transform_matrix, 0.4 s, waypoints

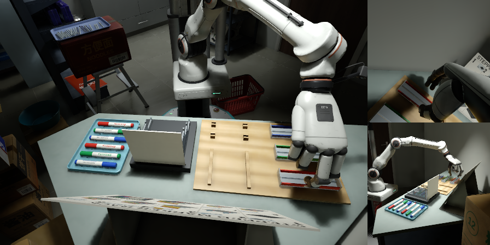R 787 256 85, 1 -4 -100, 99 -11 1, 58, tips 22 27 177, 33 106 178, 9 107 178, -14 57 93, -31 55 85. Base. Camera 1128 -48 593, -73 -2 -69, 4 100 -7
matrix: 0.112 0.994 0.011 0.787 0.993 -0.111 -0.037 0.256 -0.036 0.015 -0.999 0.085; gripper: 0.058; thumb: 0.022 0.027 0.177; index: 0.033 0.106 0.178; middle: 0.009 0.107 0.178; ring: -0.014 0.057 0.093; little: -0.031 0.055 0.085
base: 0.000 0.000 0.000

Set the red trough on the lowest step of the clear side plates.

matrix: 0.180 0.984 -0.007 0.792 0.984 -0.180 -0.002 0.274 -0.004 -0.007 -1.000 0.077; gripper: 0.059; index: 0.034 0.107 0.178; ring: -0.014 0.057 0.094; little: -0.030 0.055 0.085
